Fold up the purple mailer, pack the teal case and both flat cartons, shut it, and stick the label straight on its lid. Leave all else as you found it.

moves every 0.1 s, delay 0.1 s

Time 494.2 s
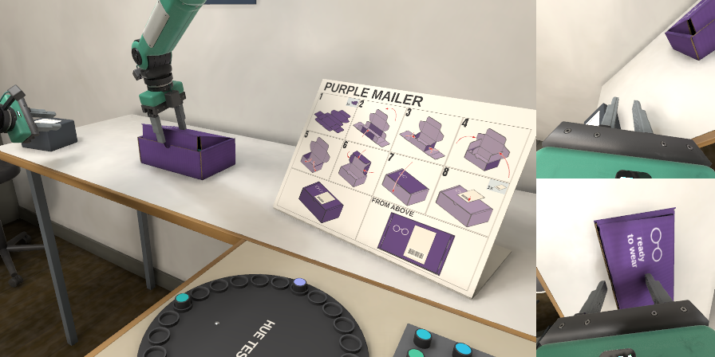C522 R437576507508599514553484583070e474472431 L357568517541526587542579456026e257508488

R498506494489500507500 L468501509509502518500
R499510495494500504500 L467501509509502518500
R500513496 L467501508509502518500
R500513497 L468501509509502517500e488485501
R500509497 L468501509509502517500e489485501
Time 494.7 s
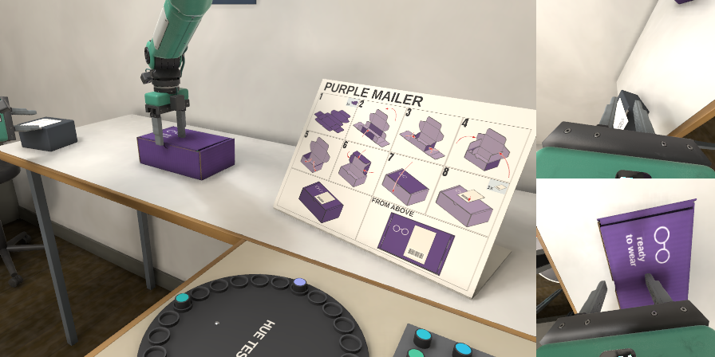C522 R436580506499600500553500585070e471477432 L340569522536524590513595470030e248500487

R501501497 L467500510508502517504e488485499
R503483497 L460501512505501512500e483482496
R508463496499500500488 L457501513503500506500e481480494
R523459495 L470500507
R538470491500500500471 L488499501
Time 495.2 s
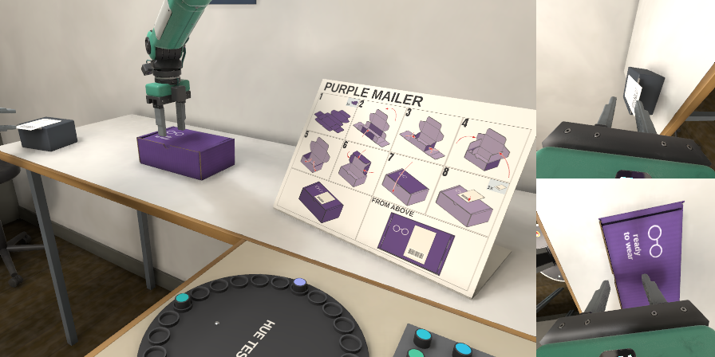C522 R438571506500600500553500585058e474473431 L320570529534521592492598480034e240491486

R550482490e523488482
R555488491500500500463e521491481
R554491491e518494483 L502499499
R549491491
R531493493
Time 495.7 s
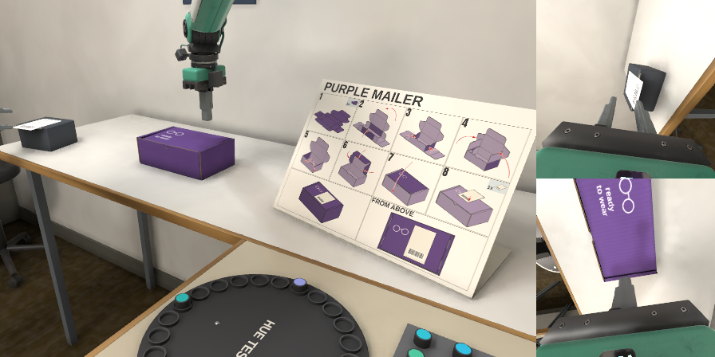C522 R466563501500600500553500585000e488466419 L319570529533521592492598480034e238490485

hold
R501499499
hold
hold
hold
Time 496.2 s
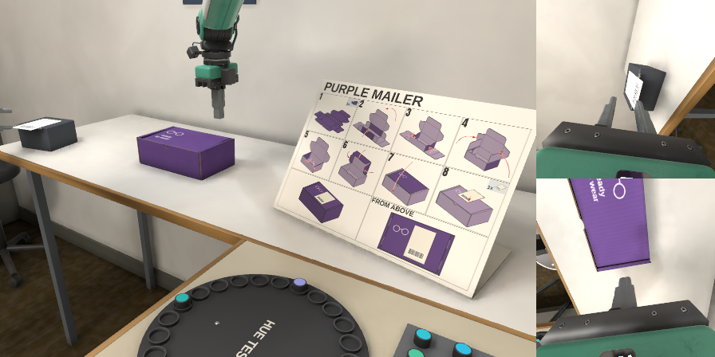C522 R469563500500600500553500585000e489466417 L319570529533521592492598480034e238490485

R501500497 L502499499
R502500498
hold
hold
hold
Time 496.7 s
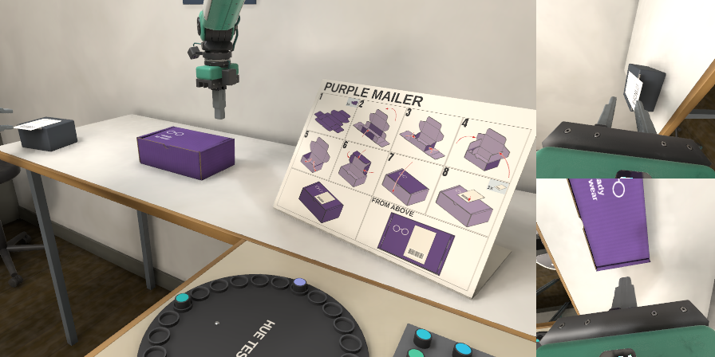C522 R470563500500600500553500585000e489466417 L319570529533521592492598480034e238490485

R500499498 L502512508500500500497
L504522518500500500494
L506520522
L506510519500500500494
L506504515
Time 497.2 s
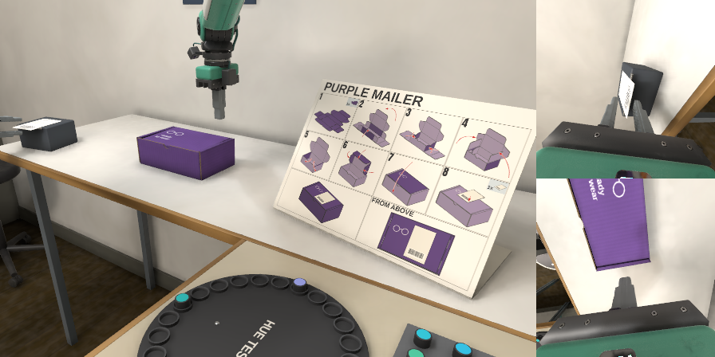C522 R470563500500600500553500585000e489466417 L321577537534521592492598480022e242494487

L504501510
L502499505
hold
hold
L501499498500500500478
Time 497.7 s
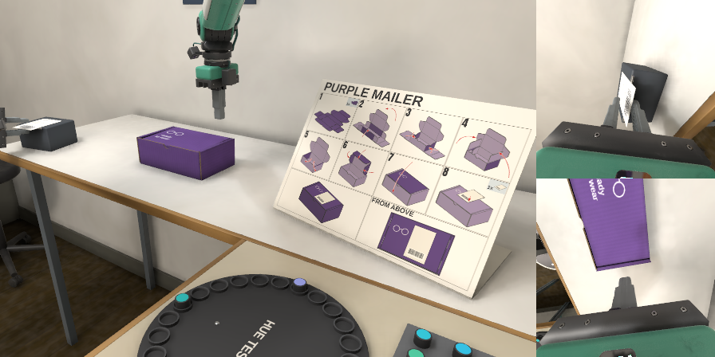C522 R470563500500600500553500585000e489466417 L323578541534521592492598480022e244495488

hold
hold
hold
L500498498
L500493497
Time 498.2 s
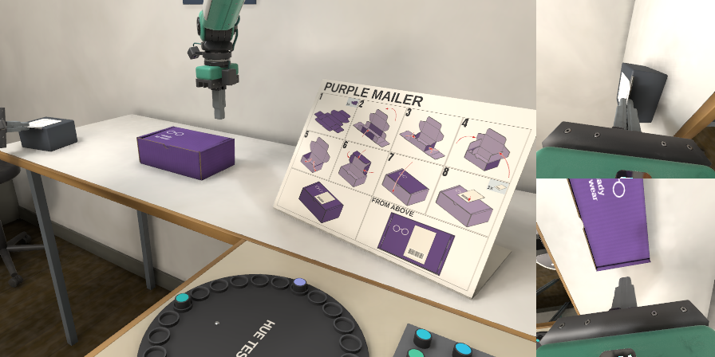C522 R470563500500600500553500585000e489466417 L323578541534521592493598480000e244495488

L499484496e495489502
L498468493e488479501
L498456493e483473499
L499468495
hold
